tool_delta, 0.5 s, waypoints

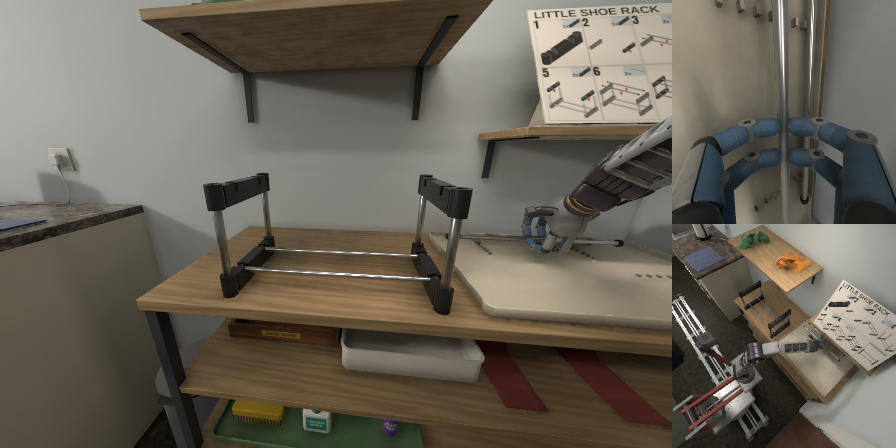R 542 232 573, 8 78 63, 10 -63 77, 6, tips 18 -11 130, 18 11 129, -18 11 130, -18 -11 130. Base. Head 7 18. Camera 271, 0 31 95, 100 0 0

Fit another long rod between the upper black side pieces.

R521495382498500500494t500504497i500493496m500493496r500507496 B500500500 E499500
